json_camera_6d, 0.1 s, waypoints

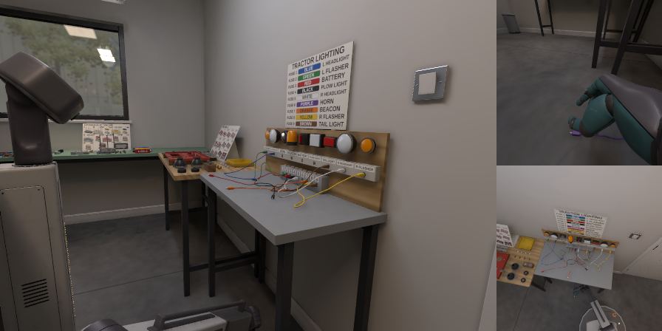R -153 752 1095, -59 81 -5, -40 -23 89, 10, tips 15 27 122, 15 68 123, 7 36 87, -9 31 78, -18 33 70. Base. Camera 1074, 2 -99 -17
{"arm": {"position": [-0.153, 0.752, 1.095], "rotation": [-0.706, -0.544, -0.454, -0.396, -0.228, 0.890], "gripper": 0.010, "thumb": [0.015, 0.027, 0.122], "index": [0.015, 0.068, 0.123], "middle": [0.007, 0.036, 0.087], "ring": [-0.009, 0.031, 0.078], "little": [-0.018, 0.033, 0.070]}, "base": [0.000, 0.000, 0.000]}

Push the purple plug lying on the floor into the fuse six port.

{"arm": {"position": [-0.120, 0.776, 1.095], "rotation": [-0.699, -0.543, -0.466, -0.416, -0.221, 0.882], "gripper": 0.010, "thumb": [0.015, 0.027, 0.122], "index": [0.015, 0.068, 0.123], "middle": [0.007, 0.036, 0.087], "ring": [-0.009, 0.031, 0.077], "little": [-0.018, 0.032, 0.071]}, "base": [0.000, 0.000, 0.000]}
